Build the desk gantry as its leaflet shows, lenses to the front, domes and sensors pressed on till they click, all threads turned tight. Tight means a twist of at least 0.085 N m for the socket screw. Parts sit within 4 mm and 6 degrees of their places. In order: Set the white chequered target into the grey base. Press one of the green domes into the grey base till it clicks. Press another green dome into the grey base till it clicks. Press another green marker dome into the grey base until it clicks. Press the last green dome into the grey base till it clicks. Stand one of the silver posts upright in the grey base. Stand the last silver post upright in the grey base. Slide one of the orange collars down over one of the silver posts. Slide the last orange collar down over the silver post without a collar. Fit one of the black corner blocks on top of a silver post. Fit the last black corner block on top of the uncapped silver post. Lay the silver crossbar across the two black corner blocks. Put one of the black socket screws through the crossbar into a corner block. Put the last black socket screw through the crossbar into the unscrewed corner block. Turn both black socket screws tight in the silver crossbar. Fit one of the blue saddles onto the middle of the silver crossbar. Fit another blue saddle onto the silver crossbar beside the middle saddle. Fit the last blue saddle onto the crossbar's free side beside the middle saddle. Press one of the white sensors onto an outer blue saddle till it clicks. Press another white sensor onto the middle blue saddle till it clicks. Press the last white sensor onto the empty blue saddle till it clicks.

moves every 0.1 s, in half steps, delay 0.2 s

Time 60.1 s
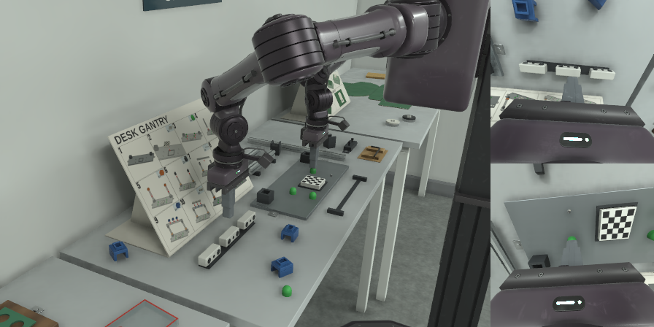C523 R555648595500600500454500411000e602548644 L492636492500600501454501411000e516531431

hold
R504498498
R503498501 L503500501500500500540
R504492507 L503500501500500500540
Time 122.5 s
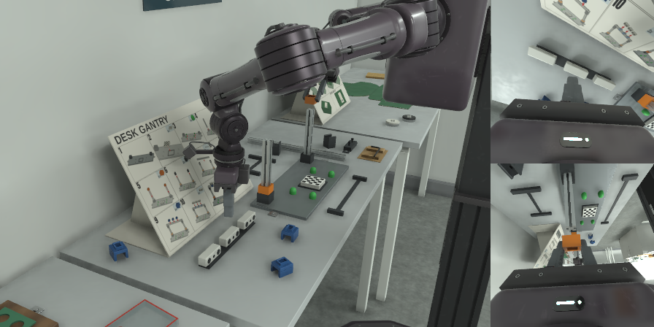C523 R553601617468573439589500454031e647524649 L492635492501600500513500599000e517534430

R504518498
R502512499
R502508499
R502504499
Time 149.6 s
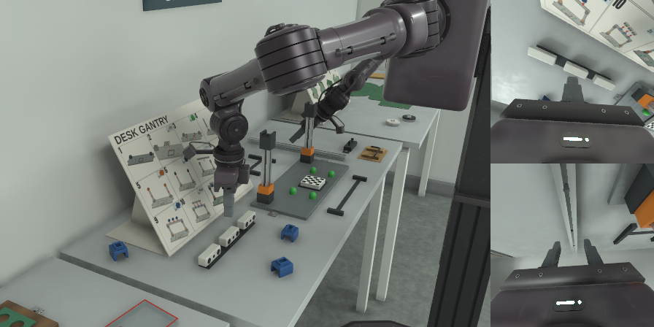C523 R545644650443577530454500411046e639538650 L492635492501600500513500599000e517534430

hold
R502508499
R501516497
R501528497
R502532499
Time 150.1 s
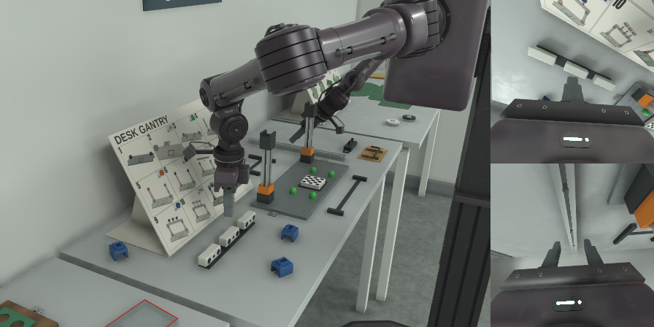C523 R545645650443577530454500411046e638538650 L492635492501600500513500599000e517534430

R501528497
R501520497
R501510497
hold
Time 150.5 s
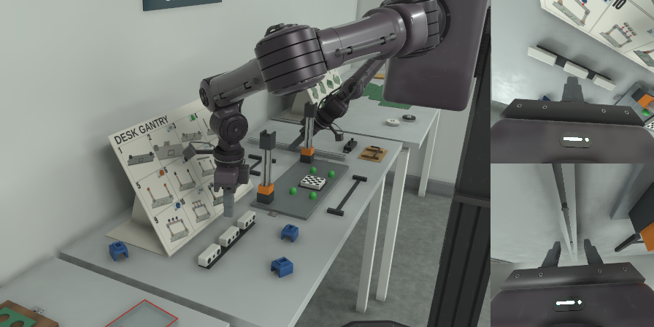C523 R545652649443577530454500411046e634542650 L492635492501600500513500599000e517534430

hold
R502498499500500500460
R502498499500500500460
R502498499500500500460
hold
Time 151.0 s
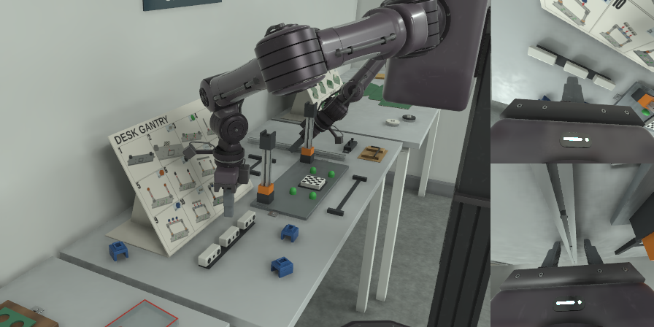C523 R545653649443577530454500411046e634542649 L492635492501600500513500599000e517534430

R502498499501500502464
hold
R502496499
R500488500500498500500
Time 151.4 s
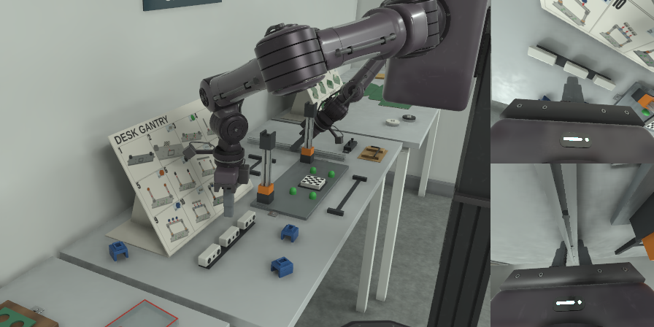C523 R545653649443576530454500411020e634542649 L492635492501600500513500599000e517534430

R499474498
R494454496500492500500
R490434494500484500500
R484414490501476502500
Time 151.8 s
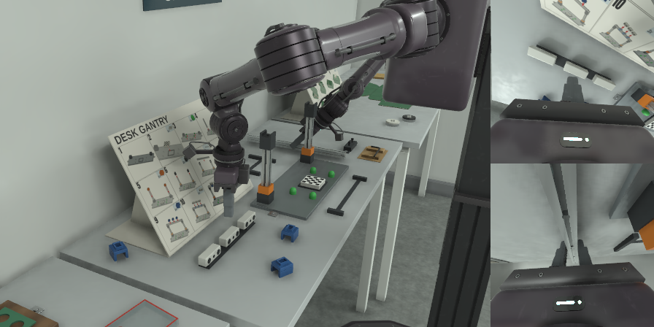C523 R545649649443577529456500410020e635541650 L492635492501600500513500599000e517534430

R477400485501468502500
R471396483500462500500
R469394482500458500500
R468394478500456500500
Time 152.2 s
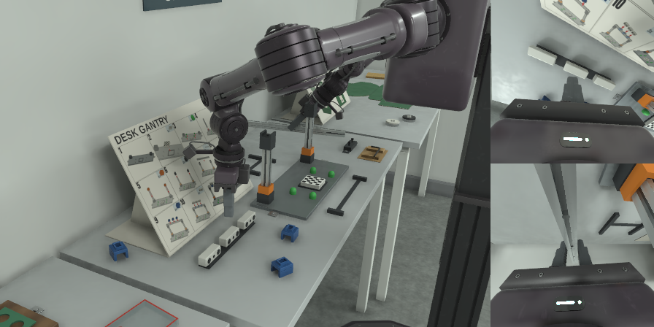C523 R539627646437576514479500402020e647532649 L492635492500600500513500599000e517534430

R470396473500454500500
R473402460500450500500
R477412447500448500500e481482507
R484428425500448500500e472482507
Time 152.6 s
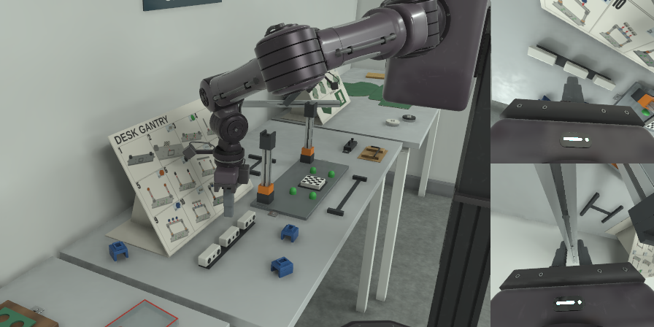C523 R534607641436577494510501401020e649529648 L492635492501600500513500599000e517534430

R491446408500448500500e464488509
R500466394500450500500e464490509
R507482386498452501500
R510492383498454501500
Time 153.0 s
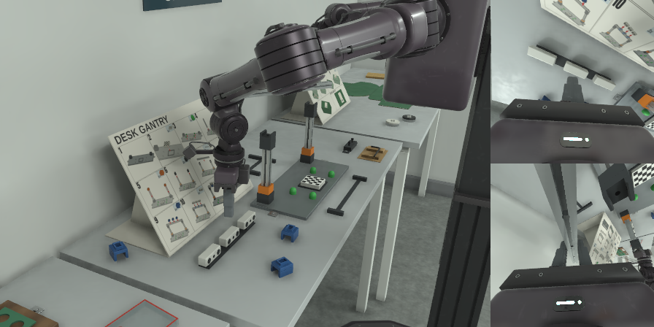C523 R530593624444577470548501412020e645526650 L492635492501600500513500599000e517534430

R511496385500456500500
R511500391500458500500
R512506397500462500500
R511510416498468501500
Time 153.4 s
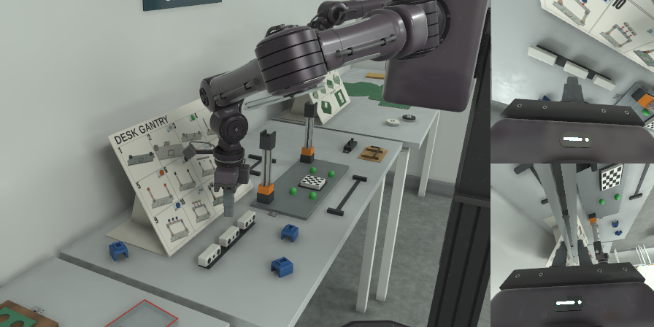C523 R533592596460577450578500437020e632524651 L492635492501600500513500599000e517534430

R509510439498476501500
R507510465500486500500
R505510484500494500500
hold
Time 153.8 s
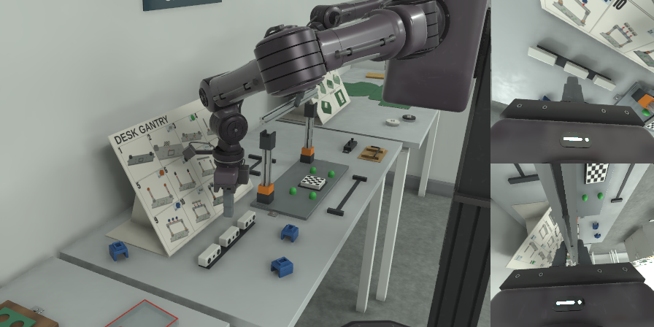C523 R534595581470577444588500453020e623525651 L492635492501600500513500599000e517534430

R504500498
hold
hold
hold
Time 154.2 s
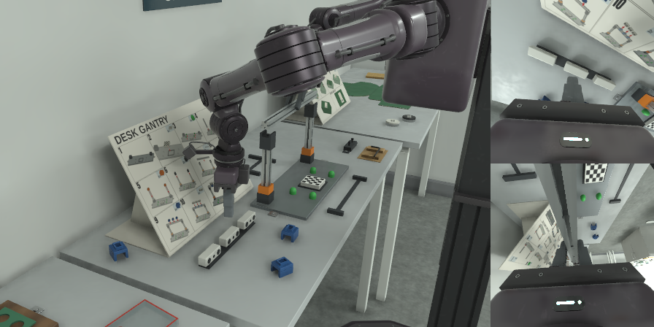C523 R534596580470577443589500454020e622525651 L492635492501600500513500599000e517534430

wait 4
R501504502
R501512502
R503516501
R503516501e492500497
R502514499e491500500
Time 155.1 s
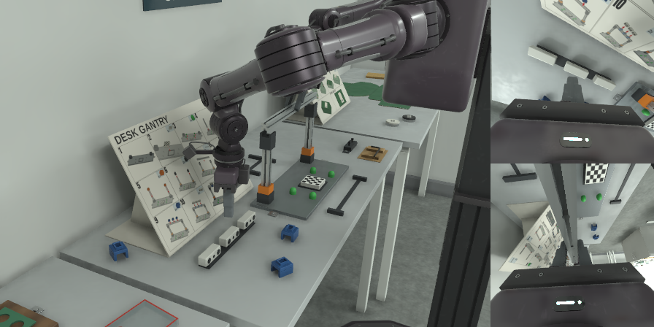C523 R534597581470577443589500454020e622525651 L492635492501600500513500599000e518534430

R502510499e493502499
R503510501
R503508501
R503508501
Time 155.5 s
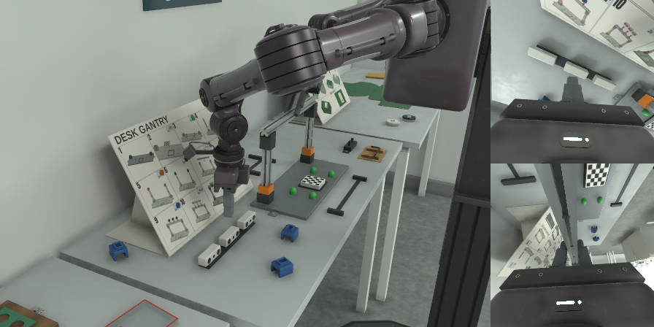C523 R534601581470577443589500454020e621526651 L492635492501600500513500599000e517534430

R502504499
hold
R503504501
R503504501
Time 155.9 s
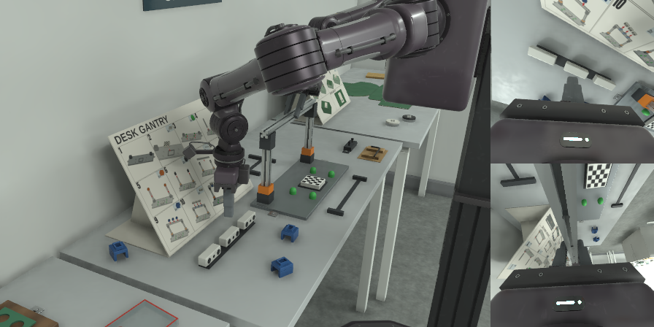C523 R534602581470576443589500454020e621526651 L492635492500600500513500599000e517534430

hold
R503504501500498500514
hold
R504504498
hold
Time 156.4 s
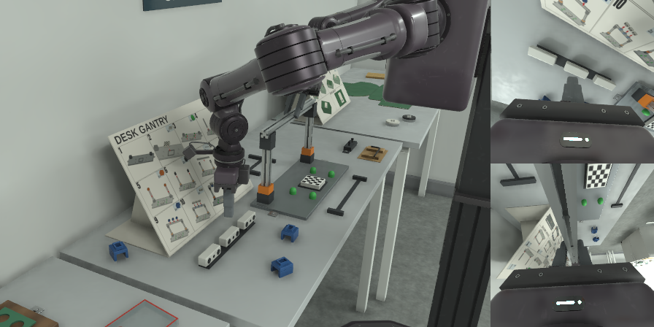C523 R534602581470576442589500455020e620526651 L492635492501600500513500599000e517534430

hold
hold
hold
R505492506
R509482513
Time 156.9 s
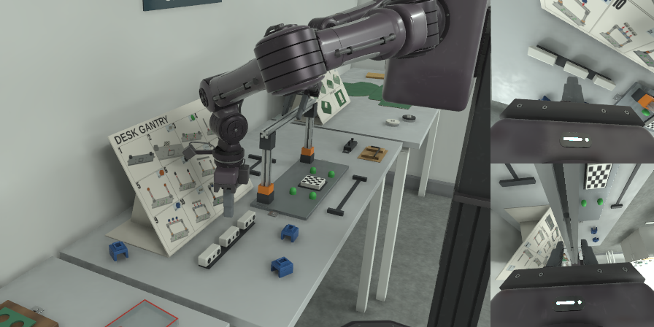C523 R534603581471576442589500455034e620527651 L492635492501600500513500599000e517534430

R514470522500502500500
R521462532502504499500
R529458544504512498500
R537458555504522495500
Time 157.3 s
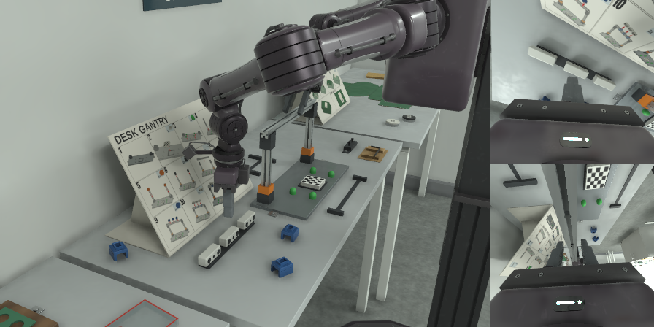C523 R535599583470576443589500454034e624525651 L492635492501600500513500599000e517534430

R544466565504536491500
R553480572507550487500
R559492575508560485500
R562500576510566484500
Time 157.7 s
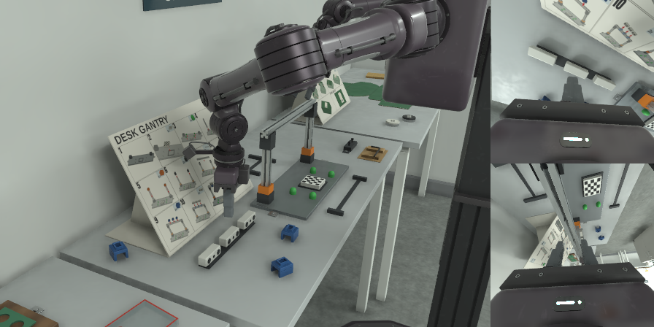C523 R544590598462580453576498435034e645524649 L492635492501600500513500599000e517534430

R562508576509570482500
R561514575506570481500
R562522572504570482500
R560532568502570481500
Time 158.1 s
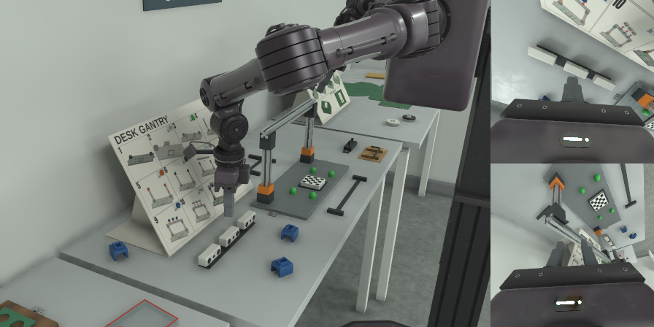C523 R556591613456587477540496409034e659526645 L492635492500600500513500599000e517534430

R557542563497570481500
R557552558493570481500e508506494
R554560553491570482500e503508496
R552566550489570483500
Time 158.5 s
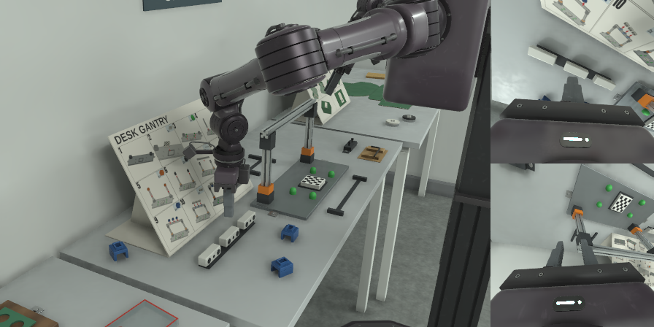C523 R569598628462593500487494401034e667527640 L492635492501600500513500599000e517534430

R550566549487570484500
R551570546485570483500
R551570546486570485500
R550570544487570484500
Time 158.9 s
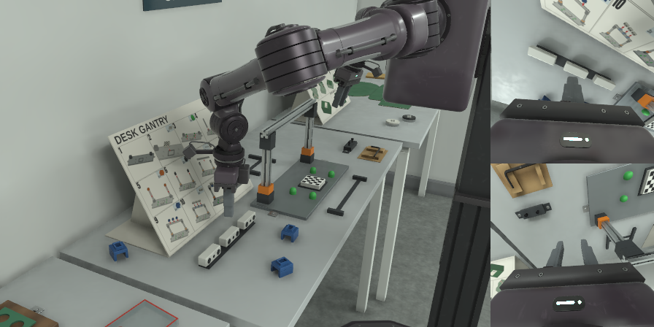C523 R580612640477597507437491423034e668528640 L492635492501600500513500599000e517534430

R548568541487566484500
R542566534489560488500
R534556527493548490500
R526546520494534492500
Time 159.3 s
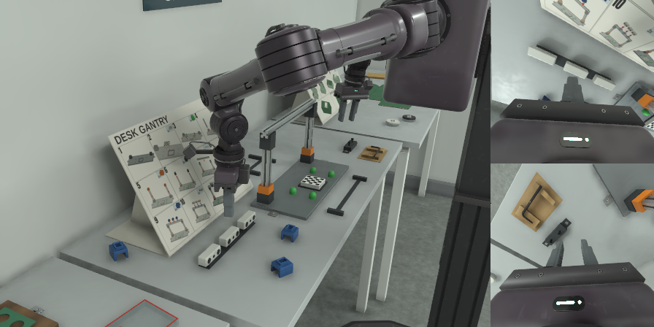C523 R591628650493600504406495467034e663528643 L492635492501600500513500599000e517534430

R514530511495518496500
R506518504499508498500
R502506499
hold
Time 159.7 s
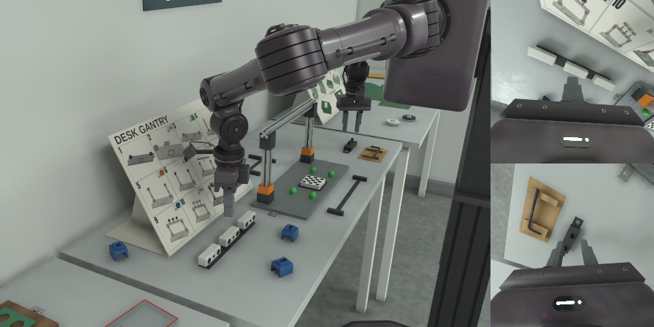C523 R596639655500600500400500494034e658529645 L492635492501600500513500599000e517534430

hold
R502506499
R502516499
R501526497500502500500
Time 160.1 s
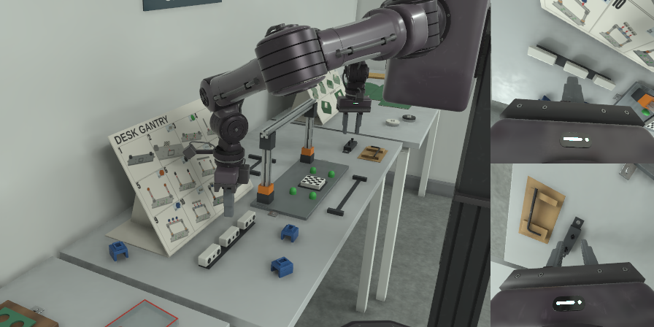C523 R596640655500600500400500495034e658529645 L492635492501600500513500599000e517534430

R498532496
R501530497e476502510
R499520498e482498509
R500508500e488500504
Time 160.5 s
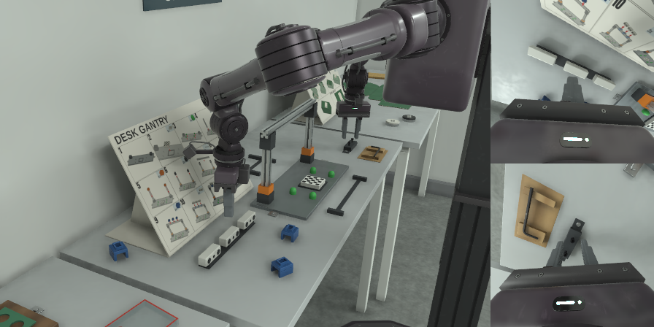C523 R596646655500600500400500496034e654530647 L492635492501600500513500599000e517534430

Re496500502
hold
hold
R501498497500500500466
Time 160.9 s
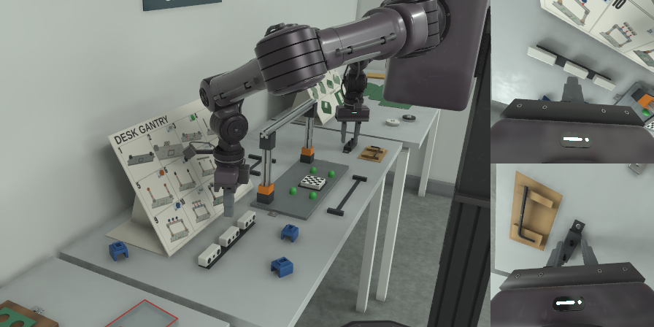C523 R596648655500600500400500496034e653530647 L492635492501600500513500599000e517534430

hold
hold
R502500499
hold
hold
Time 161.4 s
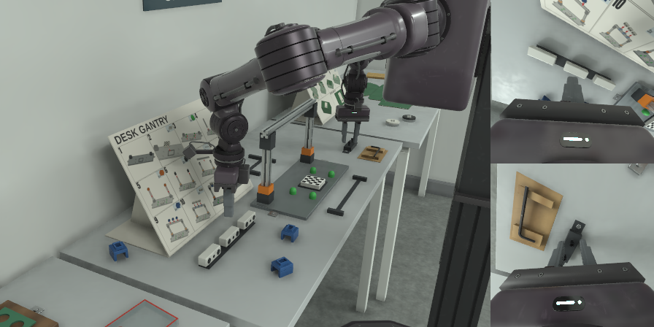C523 R596648655500600500400500496016e653530647 L492635492501600500513500599000e517534430

R502496499
R502488499
R501476497
R499458494501496502500
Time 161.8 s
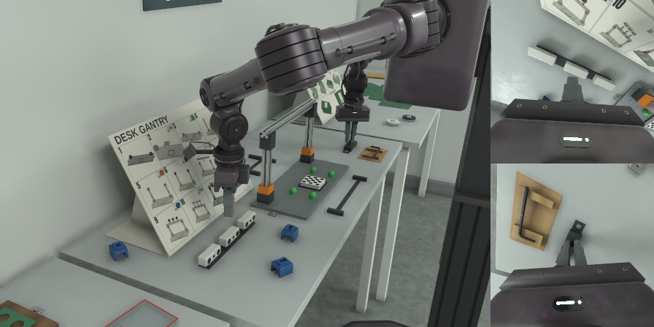C523 R596648655500600500400500496008e653530647 L492635492501600500513500599000e517534430

R496444488500490500500
R489434474500478500500
R483430457500464500500
R474434437500448500500
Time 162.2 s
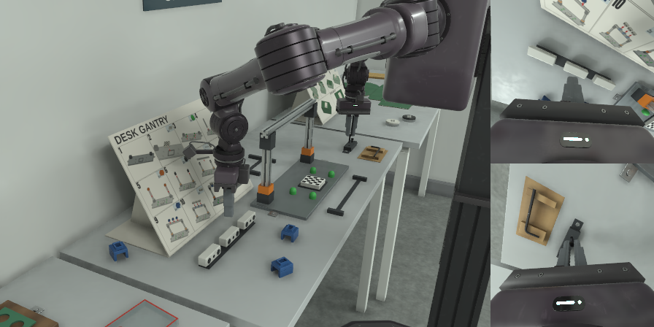C523 R595638653500600500401500490008e659528645 L492635492500600500513500599000e517534430

R467442422499436498500
R462448414501428497500
R460450408500422500500
R460452408500420500500
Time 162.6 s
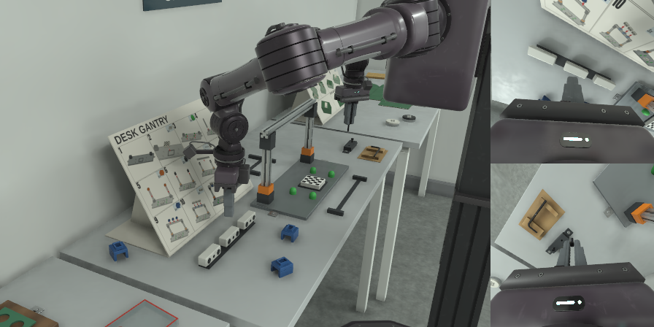C523 R590626641499600500410500456008e658528645 L492635492500600500513500599000e517534430

R462454407500422500500e422482522 Le498500501
R462454407500422500500
R458452409500422500500e395466514
R455456408497422499500e383446504
